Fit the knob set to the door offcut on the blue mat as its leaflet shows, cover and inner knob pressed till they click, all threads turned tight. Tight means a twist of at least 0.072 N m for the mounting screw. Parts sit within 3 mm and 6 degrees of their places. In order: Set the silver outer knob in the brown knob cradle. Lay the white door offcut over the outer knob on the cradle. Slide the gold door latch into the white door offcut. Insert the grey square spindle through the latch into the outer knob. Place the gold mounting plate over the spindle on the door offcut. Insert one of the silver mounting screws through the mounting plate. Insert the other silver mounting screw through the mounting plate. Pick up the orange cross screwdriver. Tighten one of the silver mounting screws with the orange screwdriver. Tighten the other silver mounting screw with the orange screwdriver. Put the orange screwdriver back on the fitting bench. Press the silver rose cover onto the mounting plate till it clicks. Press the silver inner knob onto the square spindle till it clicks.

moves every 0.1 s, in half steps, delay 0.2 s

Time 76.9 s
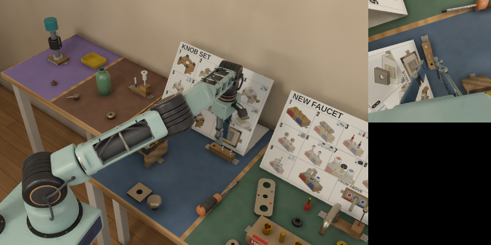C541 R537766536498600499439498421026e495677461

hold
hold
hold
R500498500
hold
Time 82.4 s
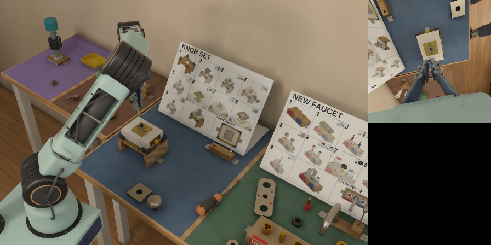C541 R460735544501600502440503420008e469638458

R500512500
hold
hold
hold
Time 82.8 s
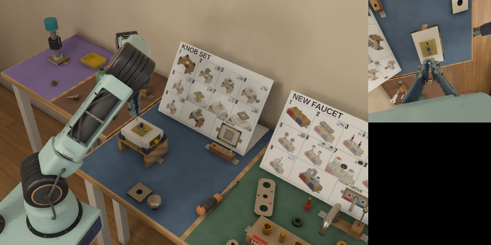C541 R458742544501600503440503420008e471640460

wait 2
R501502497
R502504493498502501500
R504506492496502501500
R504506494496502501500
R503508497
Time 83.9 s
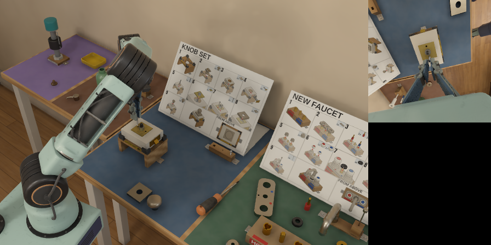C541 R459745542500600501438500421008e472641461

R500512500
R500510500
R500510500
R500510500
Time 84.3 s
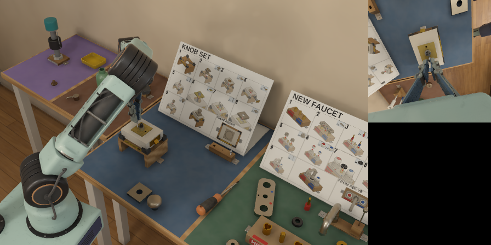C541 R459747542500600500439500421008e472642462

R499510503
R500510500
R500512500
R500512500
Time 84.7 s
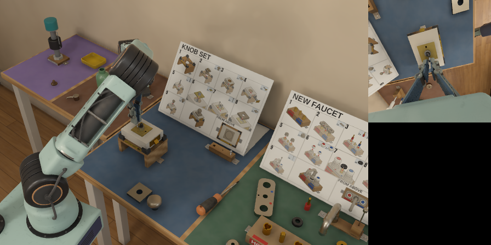C541 R459750542500600501439500421008e472643462

R500510500
R500510500
R500510500
R500512500
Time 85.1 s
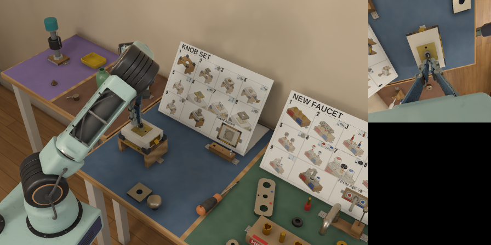C541 R459752542500600500438500421008e473644463

R500512500
R500500500
hold
hold
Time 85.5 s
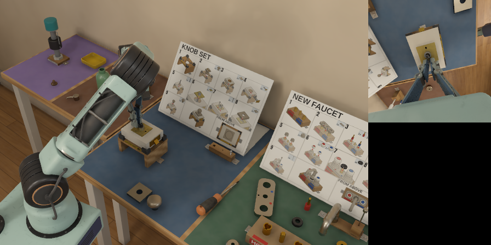C541 R459753542500600501439501421008e473644464

hold
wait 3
R500498500
R498496501
hold
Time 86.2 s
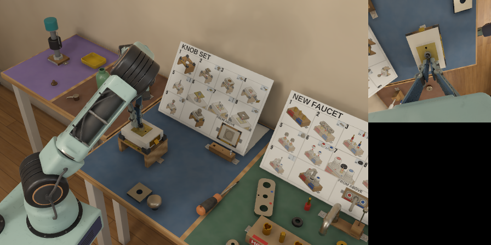C541 R459753542500600501439501421008e473644464

hold
R498502501
R498506501
R500510500
R500500500
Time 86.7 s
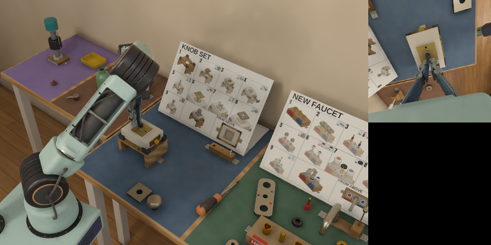C541 R459753542500600501438501421008e473644464

hold
hold
hold
hold
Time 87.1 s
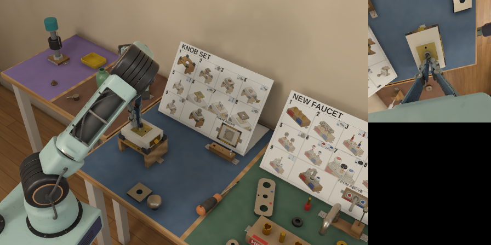C541 R459753542500600501439501421008e473644464

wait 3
R500498500
R502496499
R504498499
R504502499
R502506499
R500508500
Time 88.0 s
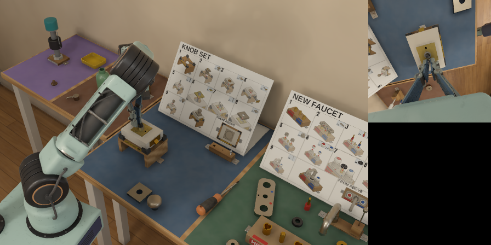C541 R459753542500600501438501421008e473644464

R499508498
R500506500
R500500500
hold
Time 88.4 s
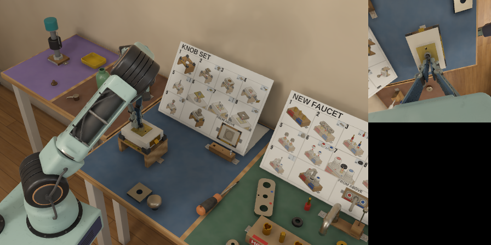C541 R459754542500600501439501421008e473644464

hold
hold
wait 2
R500500500500500500512
hold
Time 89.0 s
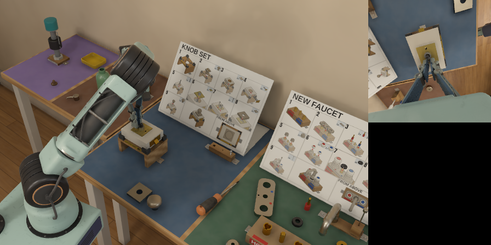C541 R459754542500600501439501421008e473644464

hold
hold
hold
hold
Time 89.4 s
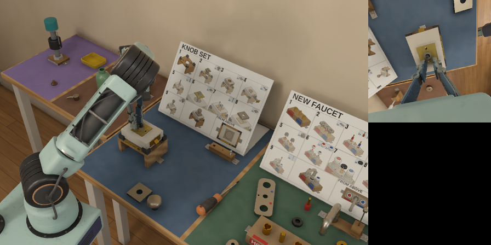C541 R459754542500600501439501421020e473644464

R502472499
R509446497
R548450491
R590470485
R615486483e535518466
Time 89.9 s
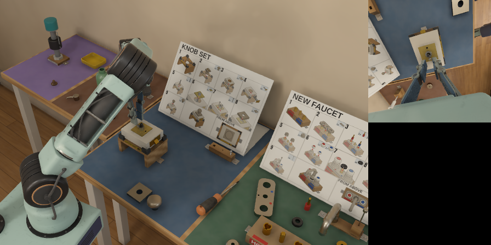C541 R461746542500600501439501421020e472642461

R622492480e539526471
R624498479e536530477
R624502479499500498506e534532484
R626506479e536536487
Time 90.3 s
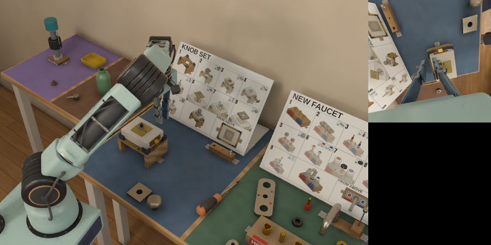C541 R486743538499600501439500421020e478644454

R626510479
R622514480
R625518481
R621524483
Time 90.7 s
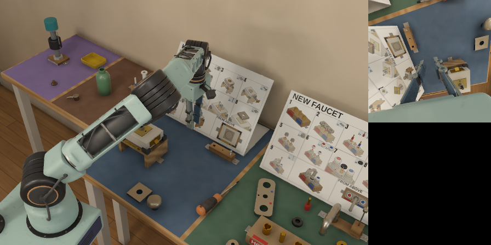C541 R514745533499600500439500421026e486652452

R617530482e532566518
R590546485
R561562491
R531568498
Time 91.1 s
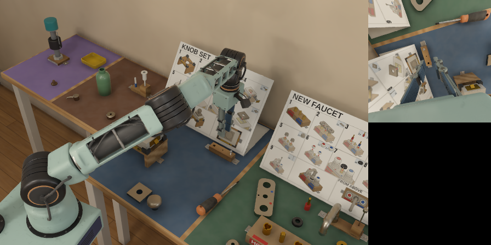C541 R540751529499600500439500421026e493666455

R511564500
R503540501
hold
R500500500500502500500
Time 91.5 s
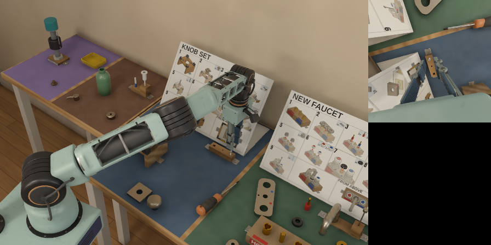C541 R546765528500600500439500421026e496676457

hold
R499500503500500500500
hold
hold
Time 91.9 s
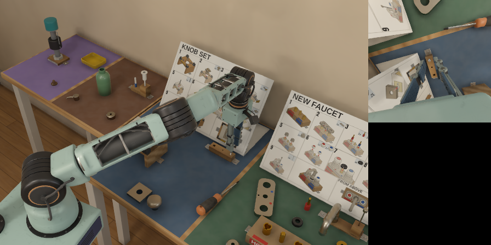C541 R546765528500600500438500421026e497676457

hold
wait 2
R501512502
R501526502
R501534502
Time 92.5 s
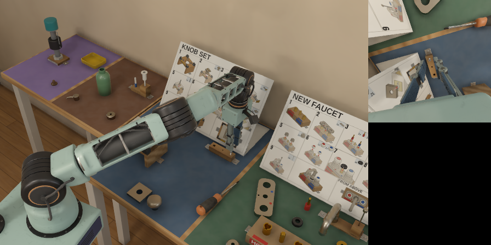C541 R546765529500600500438500421026e496676458

R500532500
R500524500
R500514500
R500506500
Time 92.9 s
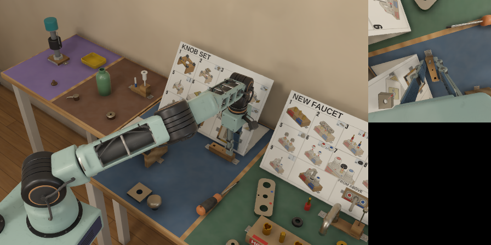C541 R546772529500600500438500421026e497679458

hold
R500500500500500500474
hold
hold
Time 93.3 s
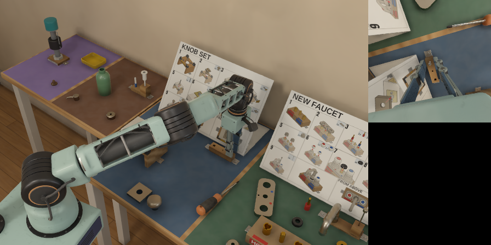C541 R546773529500600500438500421026e497680459

hold
hold
hold
hold
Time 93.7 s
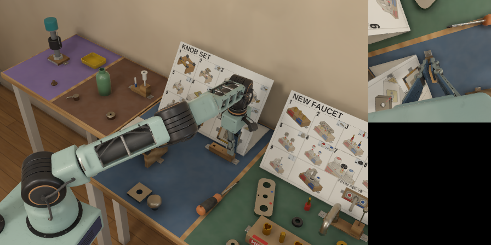C541 R546773529500600500438500421008e497680459

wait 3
R500502500
hold
hold
R499474498e500492494
R497446499
R485432501
R467434503
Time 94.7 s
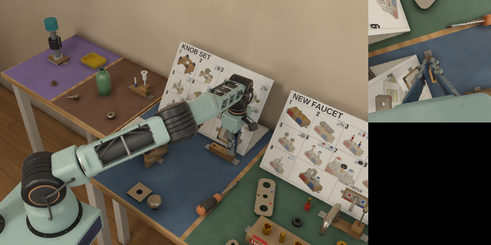C541 R546772529500600500438500421008e497680458

R434444504
R403452509
R389456510e472434476
R386460508e472440480
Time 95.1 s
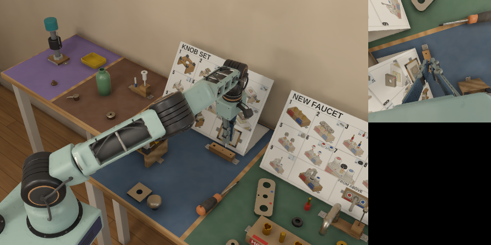C541 R538758529500600500438501421008e494668454

R387466510e468446488
R383468512e466448493
R383474512e463452498
R383478510e463456503
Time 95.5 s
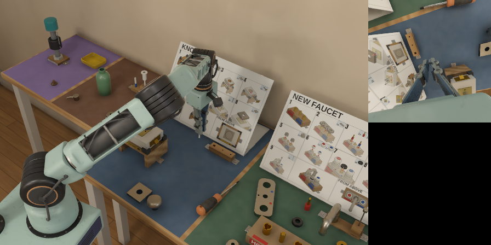C541 R513749531501600500438501421008e487654450

R381482510e462462507
R383486512e464466511
R393496510e469474515
R412504508500502500500e476482515
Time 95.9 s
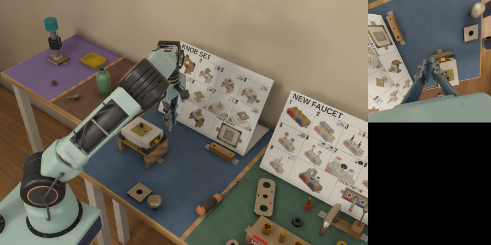C541 R487744533501600500438501422008e478643450

R446504504e486492509
R482500502501500502500e497498503
hold
hold
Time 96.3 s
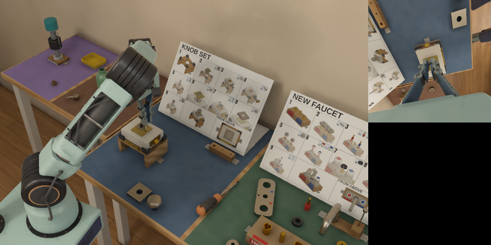C541 R469744535502600500437501422008e472639453

hold
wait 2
R502502499
R504506499
R502510499
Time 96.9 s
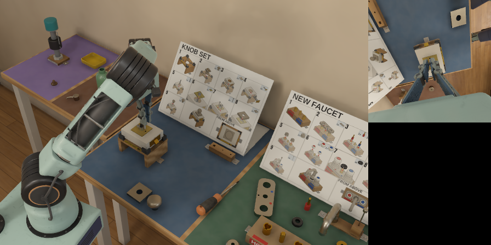C541 R468743535500600501438501422008e473639453

R500510500
R500510500500498500500
R500510500
R500510500
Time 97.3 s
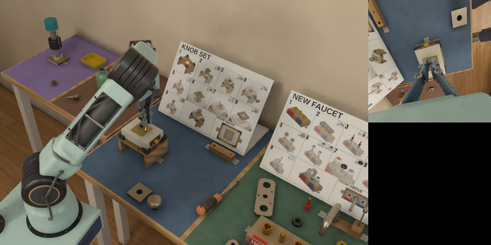C541 R469745535500600501438501422008e473639454

R500510500
R502510499
R502510499
R500510500
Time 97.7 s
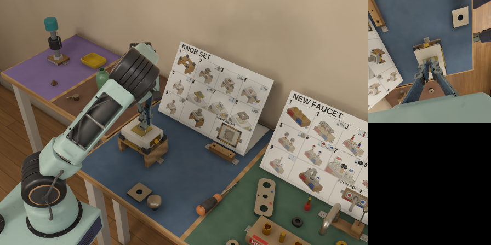C541 R469747535500600501438501421008e474640454

R498510501
R498510501
R500510500
R500510500
